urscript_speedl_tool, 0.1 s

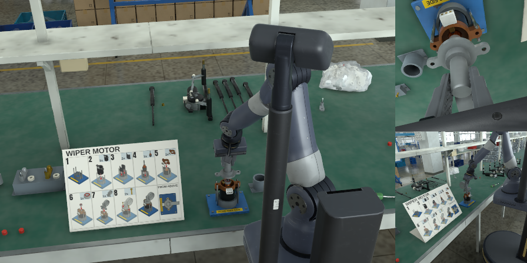R 89 1000 1397, -5 94 34, -99 0 -14, 24. Base. Camera 1200, -1 53 85, 100 2 0

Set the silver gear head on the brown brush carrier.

speedl(in_tool([0.012, 0.007, 0.021, 0.00, 0.00, 0.00]), a=5)
rq_move(254)
set_base([0.000, 0.000, 0.00])
